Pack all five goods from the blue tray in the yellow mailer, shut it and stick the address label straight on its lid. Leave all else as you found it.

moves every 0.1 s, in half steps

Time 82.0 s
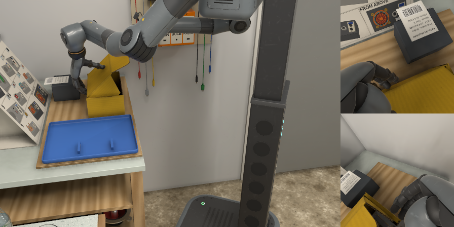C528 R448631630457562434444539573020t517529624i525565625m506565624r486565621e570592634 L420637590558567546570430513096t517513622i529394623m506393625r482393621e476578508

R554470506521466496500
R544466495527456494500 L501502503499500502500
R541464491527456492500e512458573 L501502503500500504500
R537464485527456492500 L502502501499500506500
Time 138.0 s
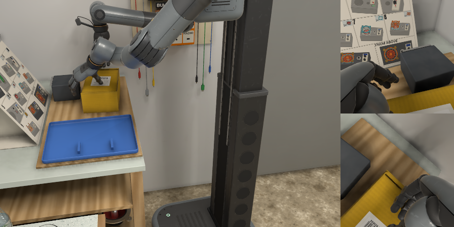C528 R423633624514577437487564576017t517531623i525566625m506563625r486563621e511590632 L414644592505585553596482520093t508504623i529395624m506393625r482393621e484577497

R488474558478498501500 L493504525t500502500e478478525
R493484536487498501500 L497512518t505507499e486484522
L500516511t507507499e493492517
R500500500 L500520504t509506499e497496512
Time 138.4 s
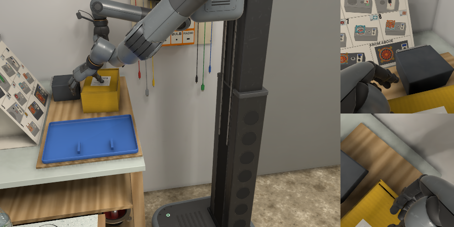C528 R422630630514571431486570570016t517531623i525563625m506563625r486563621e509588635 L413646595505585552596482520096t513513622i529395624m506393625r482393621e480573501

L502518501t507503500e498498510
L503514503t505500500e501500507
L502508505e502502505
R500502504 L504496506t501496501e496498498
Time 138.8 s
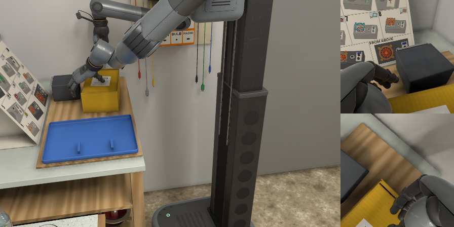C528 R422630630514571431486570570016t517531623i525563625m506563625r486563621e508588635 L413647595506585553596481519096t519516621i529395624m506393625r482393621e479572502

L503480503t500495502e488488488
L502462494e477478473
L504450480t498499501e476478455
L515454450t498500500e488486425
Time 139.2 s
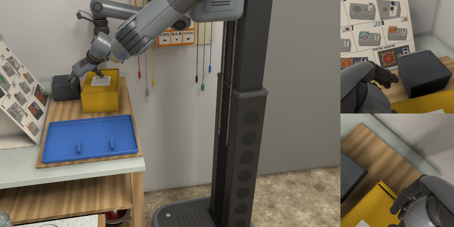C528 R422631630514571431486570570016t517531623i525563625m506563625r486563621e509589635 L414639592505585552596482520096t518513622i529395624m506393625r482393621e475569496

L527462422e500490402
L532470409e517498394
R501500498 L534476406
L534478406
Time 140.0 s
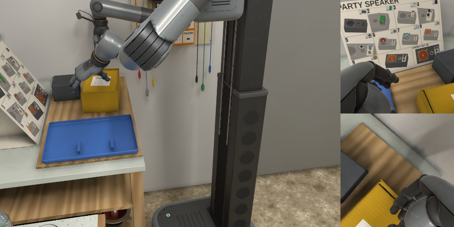C528 R422630630514571431486570570016t517531623i525563625m506563625r486563621e509588635 L427628553504585552596483520096t517513622i529395624m506393625r482393621e486563454

hold
L500500500
hold
hold
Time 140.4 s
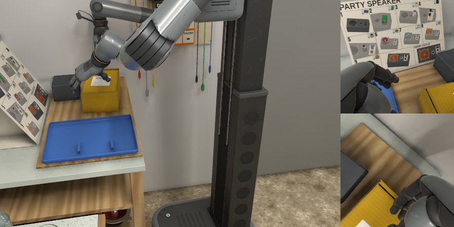C528 R422631630514571431486570570016t517531623i525563625m506563625r486563621e509588635 L427628553505585552596482520096t517513622i529395624m506393625r482393621e487562452

hold
hold
R501500498
hold
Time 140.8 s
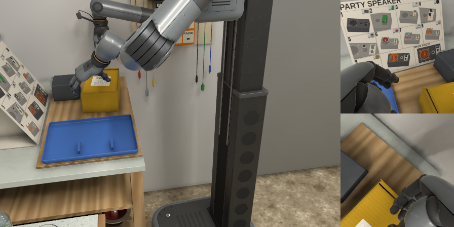C528 R422631630514571431486570570016t517531623i525563625m506563625r486563621e509588635 L427628552505585552596482520096t517513622i529395624m506393625r482393621e487562452

hold
hold
hold
R485514524510500502500
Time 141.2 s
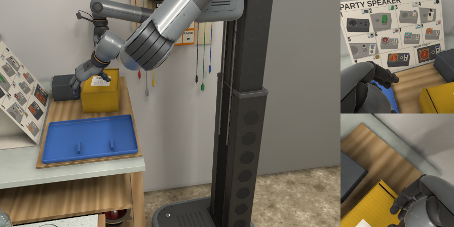C528 R422631630514571431486570570016t517531623i525563625m506563625r486563621e509588635 L427628553505585552596482520096t517513622i529395624m506393625r482393621e487562452

R471530548520500504500
R464536559523500503500
R465538557523500503500
R472546545520500504500
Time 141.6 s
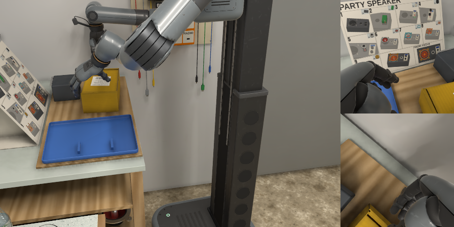C528 R414640643513582445484557581016t517531623i525563625m506563625r486563621e503587638 L427628553505585552596482520096t517513622i529395624m506393625r482393621e487562452

R481554529515500504500
R492562509e494500499
R499562497 L499502506
R505544483 L487512540
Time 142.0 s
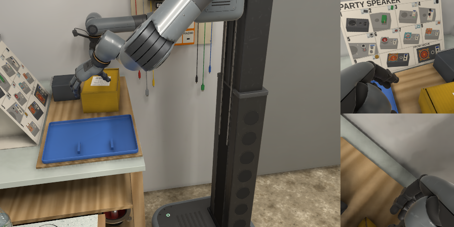C528 R413651645512585449483553583016t517531623i525563625m506563625r486563621e501587638 L427628553505585552596482520096t517513622i529395624m506393625r482393621e487562453

R506522470 L473522573e466524570
R508510466 L468526591e460524587
R509504465 L468526595e466522594
R508500462t499497501 L469524593e474518597
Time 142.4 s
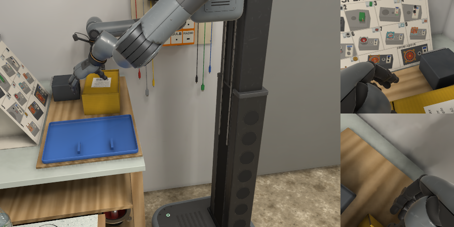C528 R414654638511585449484552584014t517533623i525563625m506563625r486563621e503588635 L420634574505585552596482520096t517513622i529395624m506393625r482393621e479568470

R508500460 L468524591e480514602
R508500460 L468526591e487510606
R508498466t499497501 L470522585e493504603
R504498480 L483512554
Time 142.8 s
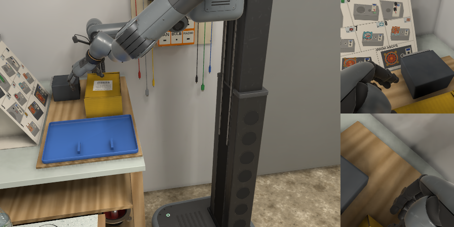C528 R416654631511585449483552584015t517531624i525563625m506563625r486563621e505589632 L414639591506585552596482520096t517513622i529395624m506393625r482393621e476569493

R503500493t500497500 L495504517
hold
hold
hold
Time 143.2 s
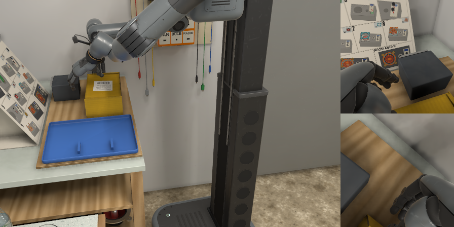C528 R416654630511585449483552584015t517531623i525563625m506563625r486563621e505589632 L413640593505585552596482520096t517513622i529395624m506393625r482393621e476570496

Rt499496501
hold
R499494508t499490500i501505500m500506500r499506500 L501506503500502500500
R496486520t500483500i501511500m500512500r499511500 L501516507500504500500e497498512
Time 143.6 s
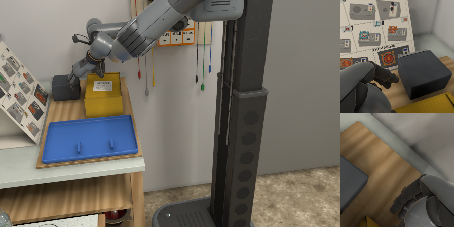C528 R416653631512585449484553583024t516525624i525566625m506566625r486566621e505589632 L413641594506585552597482519096t517513622i529395624m506393625r482393621e476570496

R495474526t500477499i501515500m500516500r499515500 L502524510500504500500e492490518
R495462526t500484500i502517500m500517500r499516500 L502526512500506500500e493490521
R496452520t500485500i502517500m500517500r498518500 L502524512e500498520
R499446513t500487500i502517500m500517500r498518500 L500520504
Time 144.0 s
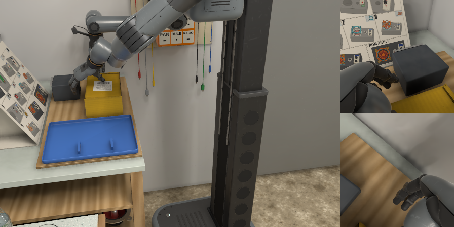C528 R415645636511585449483552583068t516503624i527588625m506588625r484588621e504588635 L414646596507585552597482516096t517513622i529395624m506393625r482393621e475568500

R502440505t500485500i502517500m500517500r499515500 L501516498
R509438499t500486498i501512499m500516499r499512500 L502514496
R515442496i501509498r499508500 L503514499t498498501
R523448492m500505500r499507500 L502512501t496497501
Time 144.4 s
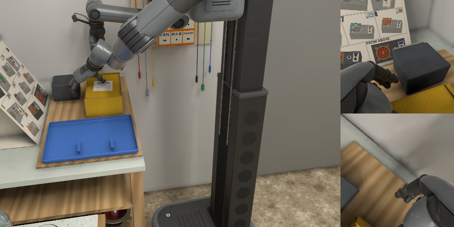C528 R417633636511585449483552584096t516489622i529601625m506605624r482602622e506587637 L414648595508585553597481516096t521515621i529395624m506393625r482393621e476569502

R529452488 L502504501497500501500t495497501
R534456486 L503492503t494496501
R538456483 L503474499t494496501
R538454482e525498502 L504454491t495497501
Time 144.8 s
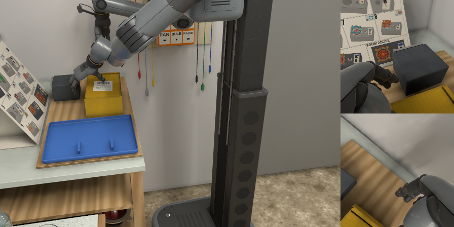C528 R424623633511585449483552584096t516487622i529604624m506607625r482607621e511587636 L414645596508585552597481516096t516512622i529395624m506393625r482393621e475568500

R529464484e516496503 L510448467t500499500
R513484490 L520456437t502501500
L525466415
R498500499 L531474407t502502500
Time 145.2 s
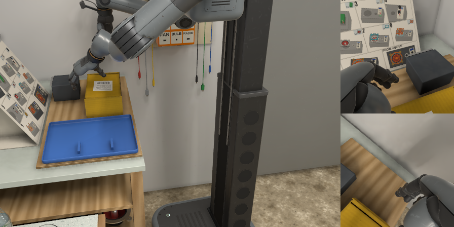C528 R428618631511585449483552584096t516487622i529604624m506607625r482607621e514587637 L418635581507585552597482516096t516512622i529395624m506393625r482393621e474566483

L534478406t501501500
L534478406e527482401
L535478404e530474404
L535478404e537470409
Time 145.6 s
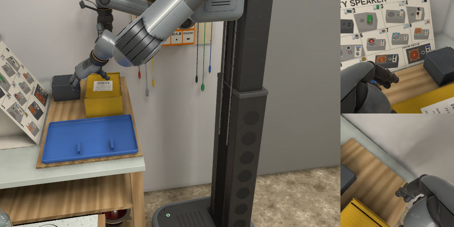C528 R427618631512585449483553583096t516487622i529604624m506607625r482607621e514587637 L426630561507585552597482516096t517513622i529395624m506393625r482393621e480563461

L527484427e532474431
L513492464
hold
hold
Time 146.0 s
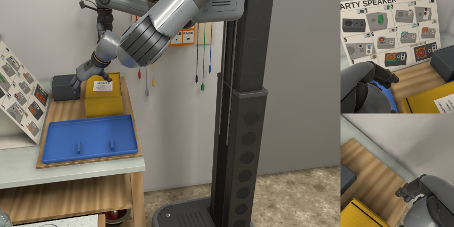C528 R427618631511585449483552584096t516487622i529604624m506607625r482607621e514587637 L428628553507585552597482516096t517513622i529395624m506393625r482393621e485559452

hold
hold
hold
hold
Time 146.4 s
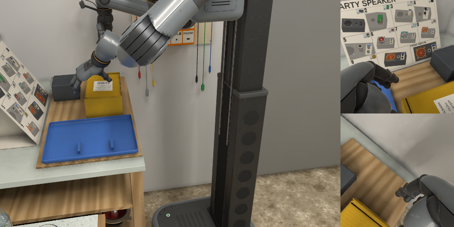C528 R427618631511585449483552584096t516487622i529604624m506607625r482607621e514587637 L428628553507585552597482516096t517513622i529395624m506393625r482393621e484559452

hold
hold
hold
hold
hold
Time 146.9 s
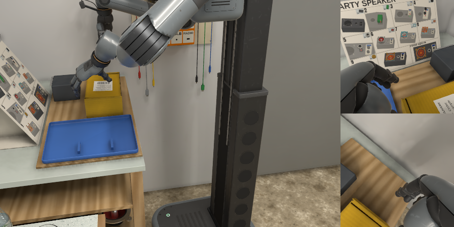C528 R427618631511585449483552584096t516487622i529604624m506607625r482607621e514587637 L428628554507585552597482516096t517513622i529395624m506393625r482393621e484559452

hold
hold
hold
hold
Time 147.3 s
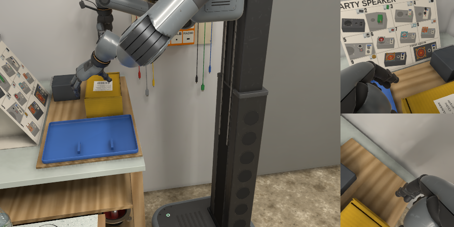C528 R427618631511585449483552584096t516487622i529604624m506607625r482607621e514587637 L428628554507585552597482516096t517513622i529395624m506393625r482393621e484559452

hold
hold
hold
hold
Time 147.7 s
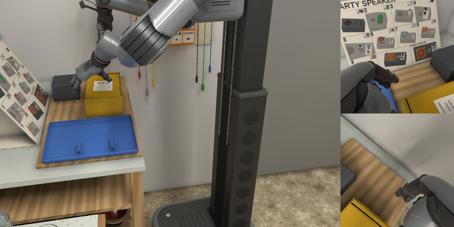C528 R427618631511585449483552584096t516487622i529604624m506607625r482607621e514587637 L428628553507585552597482516096t517513622i529395624m506393625r482393621e484559452

hold
hold
hold
hold
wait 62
done
